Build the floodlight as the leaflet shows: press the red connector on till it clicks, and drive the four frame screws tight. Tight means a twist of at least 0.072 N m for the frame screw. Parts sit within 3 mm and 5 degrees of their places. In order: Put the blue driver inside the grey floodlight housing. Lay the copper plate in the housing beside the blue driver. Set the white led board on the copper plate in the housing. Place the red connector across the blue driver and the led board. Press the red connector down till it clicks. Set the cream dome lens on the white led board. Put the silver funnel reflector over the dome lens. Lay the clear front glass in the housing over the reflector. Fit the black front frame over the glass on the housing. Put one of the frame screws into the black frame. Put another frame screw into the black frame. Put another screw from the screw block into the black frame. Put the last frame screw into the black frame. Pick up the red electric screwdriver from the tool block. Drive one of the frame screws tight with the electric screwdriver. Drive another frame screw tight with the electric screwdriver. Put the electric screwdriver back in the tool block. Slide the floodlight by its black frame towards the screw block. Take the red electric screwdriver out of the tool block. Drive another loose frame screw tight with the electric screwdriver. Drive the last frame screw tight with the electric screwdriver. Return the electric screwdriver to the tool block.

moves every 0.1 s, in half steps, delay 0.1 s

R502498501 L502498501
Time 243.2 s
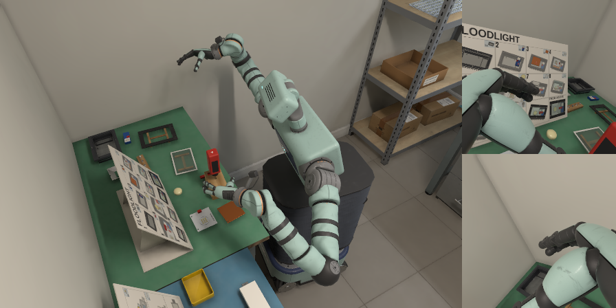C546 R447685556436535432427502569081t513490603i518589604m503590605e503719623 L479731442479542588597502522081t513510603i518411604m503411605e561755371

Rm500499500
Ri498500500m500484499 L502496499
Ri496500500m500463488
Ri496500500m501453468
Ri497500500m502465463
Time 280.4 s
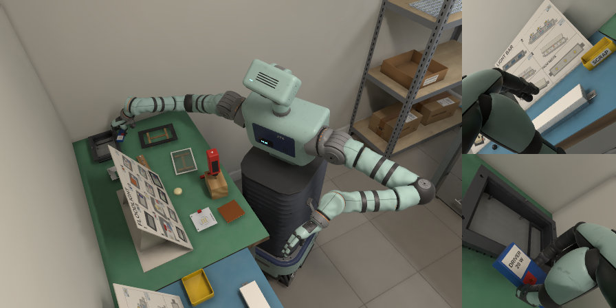C546 R353775558494599510401493509014t513520604i513557605m505538553e437758592 L540763395465589470567546558081t513510603i518411604m503411605e645732428

R475488501507534508500
R475488501505534509500
R475488501505534509500
R476488503505534509500
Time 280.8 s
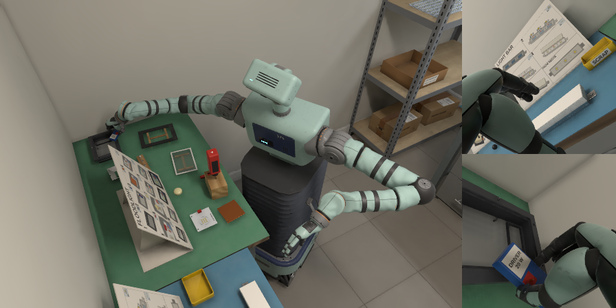C546 R347773558491598516407486534014t513520604i513557605m505538553e431755585 L540763395465589470567546558081t513510603i518411604m503411605e645732428

R476488503505532511500
R475488501505532511500
R475488501504534513500
R475488501504534513500
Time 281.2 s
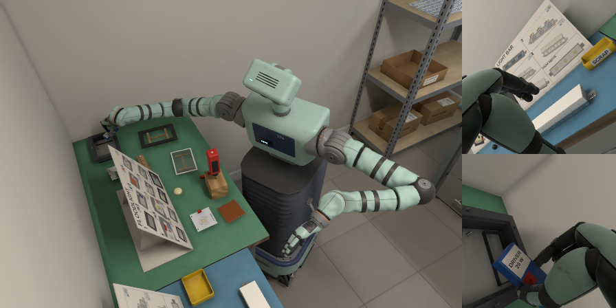C546 R341772559489597521418479554014t513520604i513557605m505538553e427754579 L540763395465589470567546558081t513510603i518411604m503411605e646732428

R475488501503532511500
R476488503504532513500
R476490503504532513500
R475490501504532513500
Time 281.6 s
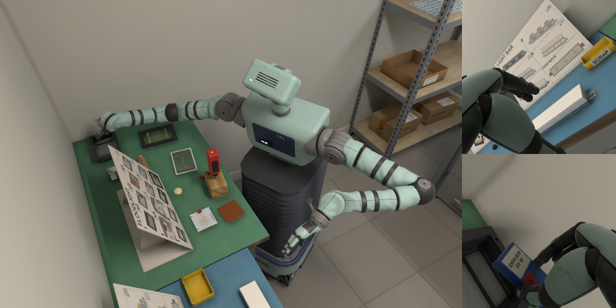C546 R334770560486595528440469574015t513520604i513557605m505538553e420752565 L540763395465589470567546558081t513510603i518411604m503411605e646732428

R475492501504532513500
R480508502503528511500
R487540500503520510500
R494558500502510506500
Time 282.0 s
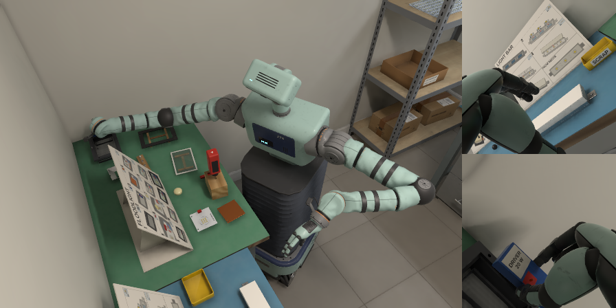C546 R329773560485593534460463584015t513520604i513557605m505538553e416749553 L540763395465589470567546558081t513510603i518411604m503411605e646732428

R500552500
R502534501
hold
R504498501
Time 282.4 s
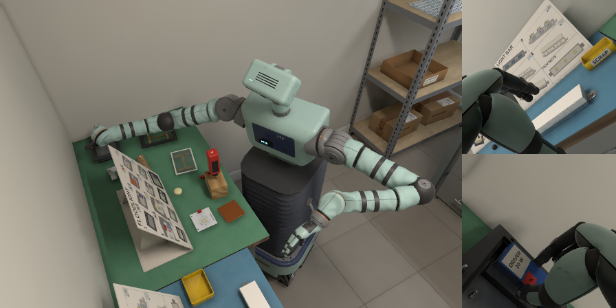C546 R329782560485593534461462584015t513520604i513557605m505538553e416751551 L540763395465589470567546558081t513510603i518411604m503411605e646732428

R504496499
hold
R504498501
R506502500496500501500
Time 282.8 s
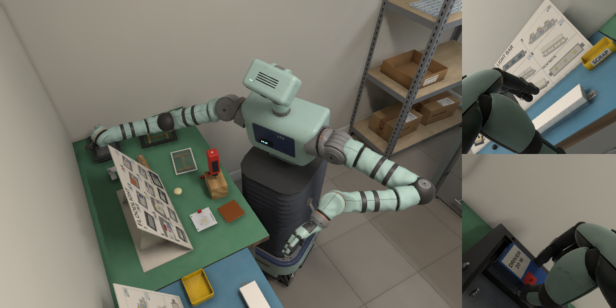C546 R329782560484593534461463584015t513520604i513557605m505538553e416752551 L540763395465589470567546558081t513510603i518411604m503411605e646732428

R506506500
R504506501
R502504501
R502504501
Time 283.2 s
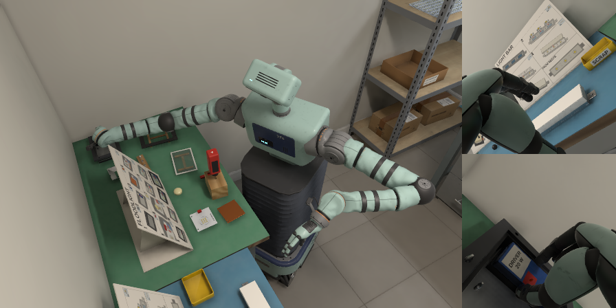C546 R329784560484593533461464585015t513520604i513557605m505538553e417753551 L540763395465589470567546558081t513510603i518411604m503411605e646732428

R502502501
hold
Rt501509498i501491498
R504500499t500501500i500499500
Rt500499500i500501500
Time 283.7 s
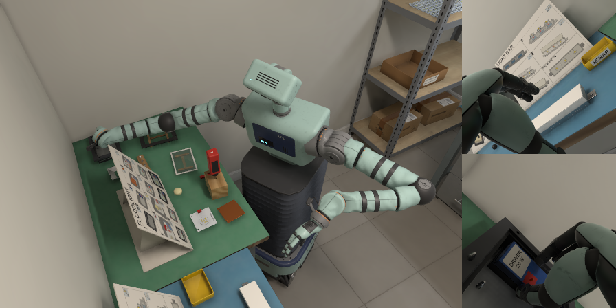C546 R329784560484593533461463585014t513521604i513558605m505538553e417753551 L540763395465589470567546558081t513510603i518411604m503411605e646732428

Rt500498500i500501500
R504500499t500497500i500501500
Rt500497500i500502500
R502496501t500497500i500502500
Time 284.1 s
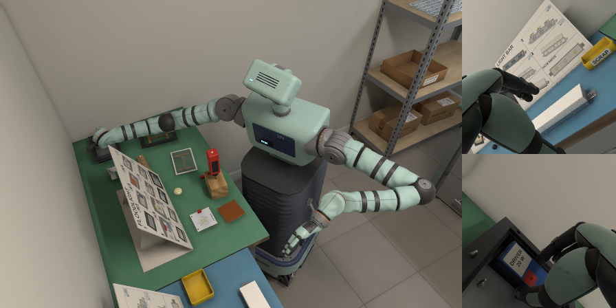C546 R330784559484593533461463585018t513519605i513561605m505538553e417753551 L540763395465589470567546558081t513510603i518411604m503411605e646732428

R501488502
R501476504
R503466503e495486506
R504464501m500499503
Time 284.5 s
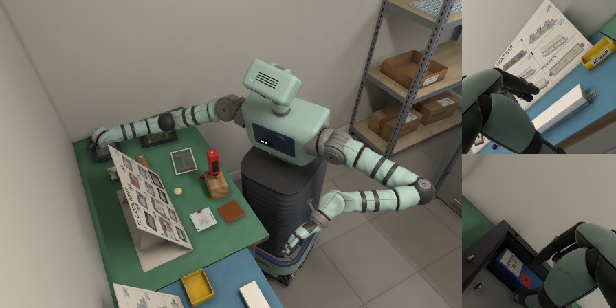C546 R330782560484593533461464585021t513516605i513562605m505538553e417753552 L540763395465589470567546558081t513510603i518411604m503411605e646732428

R504466501m500499506
R502472501m500499506
Rm500500505
Rt500501500m500500504
